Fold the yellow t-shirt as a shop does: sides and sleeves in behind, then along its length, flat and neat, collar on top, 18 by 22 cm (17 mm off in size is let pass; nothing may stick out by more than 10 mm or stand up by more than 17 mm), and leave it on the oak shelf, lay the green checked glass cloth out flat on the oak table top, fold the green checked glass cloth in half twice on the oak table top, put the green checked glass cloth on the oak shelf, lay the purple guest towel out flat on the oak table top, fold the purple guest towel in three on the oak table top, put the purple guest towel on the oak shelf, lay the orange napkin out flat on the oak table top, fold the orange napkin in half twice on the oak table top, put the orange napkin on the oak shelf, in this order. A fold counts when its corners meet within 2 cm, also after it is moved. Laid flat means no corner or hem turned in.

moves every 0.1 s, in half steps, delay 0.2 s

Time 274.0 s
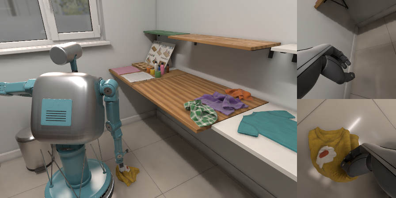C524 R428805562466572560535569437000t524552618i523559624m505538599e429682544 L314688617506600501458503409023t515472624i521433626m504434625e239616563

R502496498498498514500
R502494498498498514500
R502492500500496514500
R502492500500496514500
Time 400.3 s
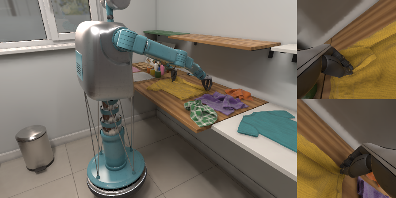C524 R606630583518598511585479549000t515539625i522549625m504550625e537557513 L548630639501600500435500424000t513459625i522453625m504451626e465556639

L497480498
L497484498
L498490499
L500494500
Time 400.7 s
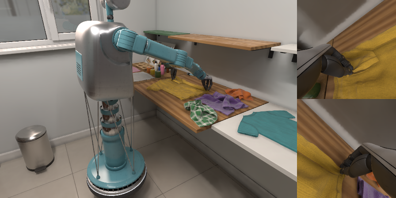C524 R606630583518598511585479549000t515539625i522549625m504550625e537557513 L548626639501600500436500424000t513459625i522453625m504451626e465555641

hold
hold
hold
L498500499
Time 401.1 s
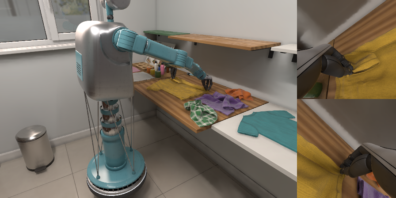C524 R606630583518598511585479549000t515539625i522549625m504550625e537557513 L547625639501600500436500423000t513459625i522453625m504451626e464554642

R498498499499500502500 L498500496500498500500
R493498496498500503500 L493500492502496501500
R491496492497500505500 L489502487502494501500
R489496491496500507500 L486502485500492500500
R488496493495500509500 L483502481500490500500
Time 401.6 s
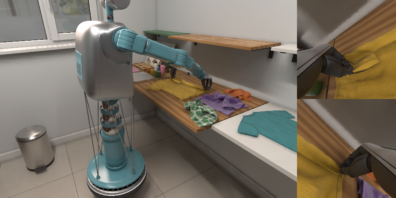C524 R605629582517598510585481549000t515539625i522549625m504550625e538556512 L546625637500600500437501422000t513459625i522453625m504451626e464554642

R486496492495500509500 L483504481500490500500
R486496492495500509500 L483506481499492502500
R486498492495500509500 L481506480499492502500
R486502492494500510500e506486497 L481508480500492500500e501502498
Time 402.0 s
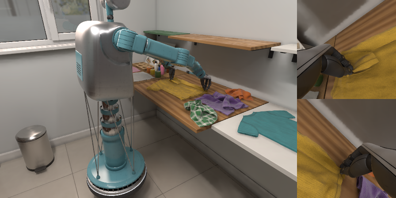C524 R602629580511599506586487549000t515539625i522549625m504550625e539554509 L543625634500600500443501418000t514459625i522453625m504451626e464555642

R486504492495500509500 L483508481500492500500
R486502492495500509500 L485508482500494500500
R489502491496500507500 L487508483500496500500
R492502493497500505500 L489508487500496500500
